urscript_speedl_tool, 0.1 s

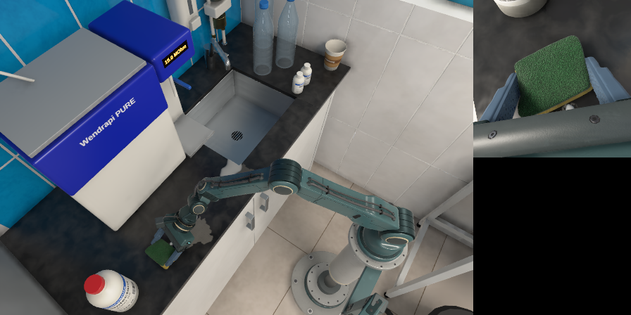R -295 985 255, -60 64 -48, -62 0 78, 78. Camera 1905, -5 85 52, 100 6 0

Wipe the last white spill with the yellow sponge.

speedl(in_tool([0.002, 0.018, 0.001, 0.00, 0.00, 0.00]), a=5)
rq_move(79)
